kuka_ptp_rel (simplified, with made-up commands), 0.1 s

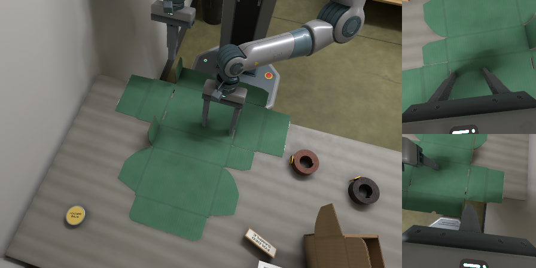R joints -11 9 -18 131 -2 -96 20, 408 -183 914, 38 0 -92, 0 -100 0, 0. L joints 26 11 -57 86 11 -80 55, 574 31 818, 35 0 -94, 0 -100 0, 83. Torso joints 935. Base. Camera 962 92 1686, -36 -11 -92, -29 96 0

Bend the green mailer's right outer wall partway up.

R: PTP_REL {A1 -3.08, A2 1.04, A3 0.85, A4 -2.26, A5 -0.78, A6 9.36, A7 0.43}
R: GRIP(0.4)
L: GRIP(83.5)
